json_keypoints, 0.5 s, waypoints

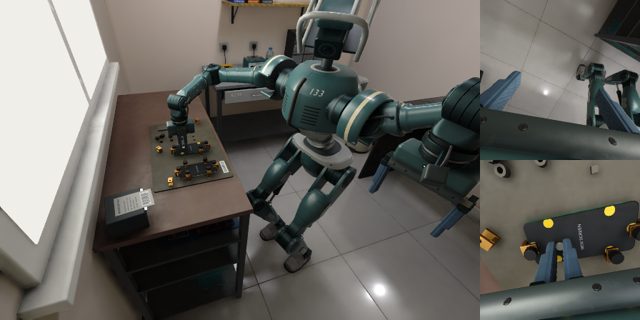R 472 -316 42, 0 0 -100, -97 24 0, 11. L 305 464 318, 0 0 -100, 0 -100 0, 110. Base. Camera 737 529 649, -44 -64 -62, -84 54 4
{"right": {"points": [471.6, -316.4, 161.8, 486.4, -320.0, 41.8, 456.7, -312.7, 41.8]}, "left": {"points": [304.7, 464.3, 438.3, 304.7, 399.4, 318.3, 304.7, 529.4, 318.3]}, "base": [0.0, 0.0, 0.000]}

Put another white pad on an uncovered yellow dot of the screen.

{"right": {"points": [487.5, -292.2, 161.7, 501.4, -295.1, 41.7, 474.4, -288.6, 41.7]}, "left": {"points": [304.5, 464.2, 438.4, 304.5, 399.3, 318.4, 304.5, 529.3, 318.4]}, "base": [-0.1, -0.1, 0.000]}
